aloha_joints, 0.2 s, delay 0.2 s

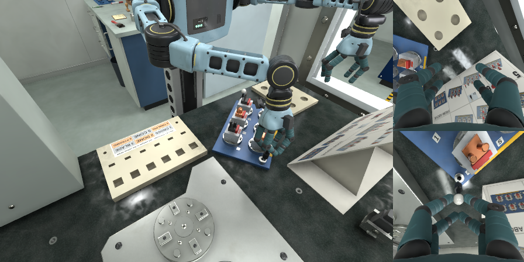R joints 85 22 -90 61 -106 77 145, 648 -155 110, 26 -7 -96, 24 97 0, 14, tips 18 -15 131, 19 15 131, -19 6 128, -19 -7 128. L joints 92 27 -83 60 -93 98 81, 600 201 200, 0 0 -100, 66 75 0, 60, tips 19 38 131, 19 -38 131, -19 -38 131, -19 38 131. Torso joints 730. Base. Camera 819 -531 548, -59 39 -71, 57 82 -2
[1.610, 0.479, -1.448, 1.044, -1.618, 1.707, 1.417, 0.54, 0.019, 0.038, 0.131, 0.019, -0.038, 0.131, -0.019, -0.038, 0.131, -0.019, 0.038, 0.131, 1.488, 0.376, -1.573, 1.058, -1.844, 1.346, 2.532, 0.13, 0.018, -0.015, 0.131, 0.019, 0.015, 0.131, -0.019, 0.006, 0.128, -0.019, -0.007, 0.128, 0.730, 0.000, 0.000, 0.000]

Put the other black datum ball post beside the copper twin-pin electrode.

[1.610, 0.479, -1.448, 1.045, -1.619, 1.707, 1.417, 0.53, 0.019, 0.038, 0.131, 0.019, -0.038, 0.131, -0.019, -0.039, 0.131, -0.019, 0.038, 0.131, 1.483, 0.393, -1.577, 1.102, -1.851, 1.346, 2.561, 0.00, 0.018, -0.006, 0.128, 0.019, 0.001, 0.125, -0.019, 0.001, 0.125, -0.019, -0.002, 0.126, 0.730, 0.000, 0.000, 0.000]
